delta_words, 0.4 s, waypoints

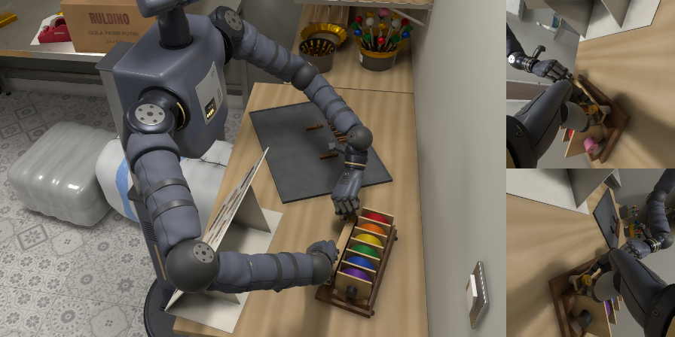R 145 1096 743, 43 90 8, -18 0 98, 10, tips 15 28 124, 16 63 125, 6 43 71, -10 40 63, -21 39 57. L 230 1096 930, 30 90 -32, 72 0 69, 7, tips 17 -34 124, 15 -66 125, 7 -45 63, -10 -43 56, -22 -42 51. Base. Camera 1170, -3 69 72, 100 4 0

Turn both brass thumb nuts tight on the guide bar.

R up 1 ccw 3 close 10t502524492i503479492m500501496r500500496l501501497 L left 2 up 1 near 1 tipaway 0 close 7t495471487i506530487m500500500r500501500l501501500 B500500500
